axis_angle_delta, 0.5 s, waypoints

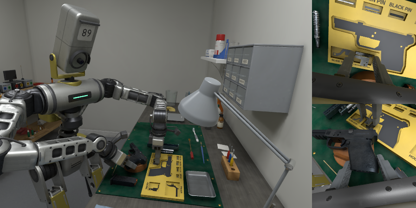R 369 30 935, 14 70 -70, 98 -20 0, 57. L 435 164 917, 0 0 -100, 44 -90 0, 41. Base. Camera 842 -518 1401, -51 82 -27, 84 54 4

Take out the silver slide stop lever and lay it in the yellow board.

right position: 0.0 0.0 0.0; rotation: -0.54 0.84 -0.03 0.2; gripper: 4.7
left position: -2.8 -2.1 6.8; rotation: 0.02 0.00 1.00 15.5; gripper: 2.0
base: -0.1 0.0 0.0
